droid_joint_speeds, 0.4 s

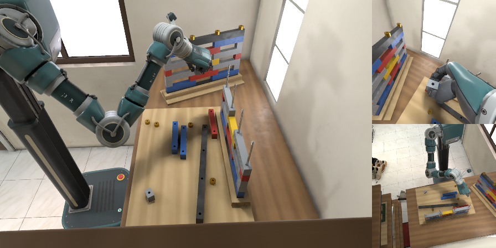R joints 37 17 -23 109 29 -91 45, 582 -29 272, 2 41 -91, 100 -5 0, 17, tips 15 30 124, 24 62 126, 6 62 125, -10 43 56, -22 42 51. Torso joints 769. Base. Camera 417 -797 743, 11 71 -70, 99 -17 -2

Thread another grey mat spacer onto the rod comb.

[0.52, -0.09, 0.06, -0.61, 0.00, 0.00, -0.08, 0.98, 0.000, 0.000, 0.000, 0.000, 0.000, 0.000, 0.000, 0.000, 0.000, 0.000, 0.000, 0.000, 0.000, 0.000, 0.000, 0.000, 0.000, 0.000, 0.000]
